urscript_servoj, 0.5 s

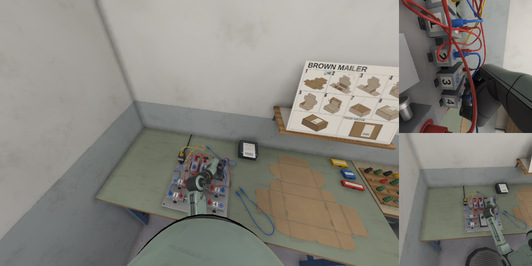R joints -11 -9 116 -46 -62 -6, 545 -82 70, 17 -73 -66, 99 13 11, 0, tips 20 42 129, 25 66 133, 8 54 76, -14 52 68. Torso joints 713. Base. Head 7 46. Camera 109 9 835, 69 8 -72, 11 -99 0
servoj([-0.1851, -0.1584, 2.0181, -0.7993, -1.0842, -0.1083])
rq_move(255)
set_thumb([0.020, 0.042, 0.129])
set_index([0.025, 0.066, 0.133])
set_middle([0.008, 0.054, 0.076])
set_ring([-0.014, 0.052, 0.068])
set_torso([0.713])
set_base([0.000, 0.000, 0.0000])
set_head([0.1152, 0.8014])

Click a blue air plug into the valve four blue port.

servoj([-0.1896, -0.1567, 2.0032, -0.8042, -1.0788, -0.0945])
rq_move(254)
set_thumb([0.026, 0.068, 0.113])
set_index([0.030, 0.041, 0.114])
set_ring([-0.014, 0.052, 0.067])
set_base([0.000, 0.000, 0.0002])
